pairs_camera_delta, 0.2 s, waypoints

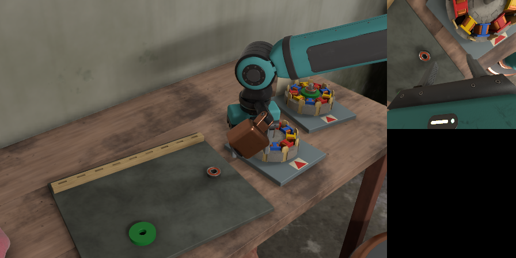R 135 50 1020, 0 82 58, 99 -10 13, 69. Camera 710, 0 -82 -57

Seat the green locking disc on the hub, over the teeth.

position x=-57 y=+34 z=-33 rotation rx=-0.4 ry=-0.3 rz=+0.3
